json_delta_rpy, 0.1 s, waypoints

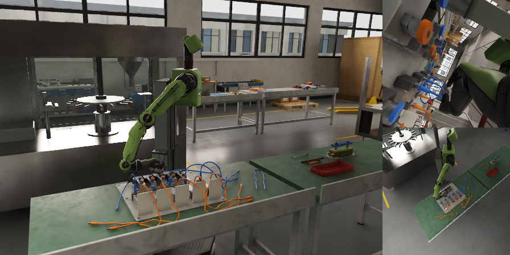R 51 -487 985, 98 -11 -17, 12 99 8, 10, tips 17 29 106, 17 65 107, 7 43 74, -10 40 66. Base. Camera 575 -1992 1629, -24 94 -24, 97 25 1

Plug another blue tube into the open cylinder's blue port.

{"arm": {"position": {"x": -6.0, "y": -4.7, "z": 28.6}, "rotation": {"roll": -0.2, "pitch": 0.4, "yaw": 5.9}, "thumb": {"thumb_x": -0.1, "thumb_y": -0.1, "thumb_z": -0.1}, "index": {"index_x": -0.1, "index_y": -0.2, "index_z": -0.1}, "middle": {"middle_x": 0.0, "middle_y": 0.1, "middle_z": 0.2}, "ring": {"ring_x": 0.0, "ring_y": 0.0, "ring_z": 0.1}}}
